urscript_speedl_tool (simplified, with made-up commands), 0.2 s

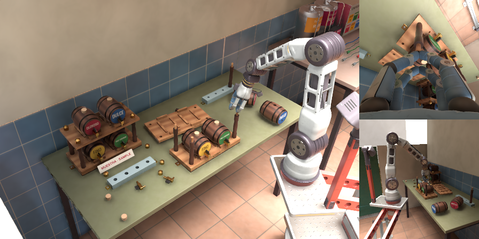R 278 1103 1462, -30 95 3, -9 0 -100, 0, tips 18 -6 146, 18 6 147, -18 4 147, -18 -5 147. Base. Camera 1329, 0 63 78, 100 0 0

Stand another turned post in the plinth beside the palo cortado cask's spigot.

speedl(in_tool([0.009, 0.003, 0.030, 0.00, 0.00, 0.00]), a=5)
rq_move(255)
set_thumb([0.000, 0.000, 0.000])
set_index([0.000, 0.000, 0.000])
set_middle([0.000, 0.000, 0.000])
set_ring([0.000, 0.000, 0.000])
set_base([0.000, 0.000, 0.00])
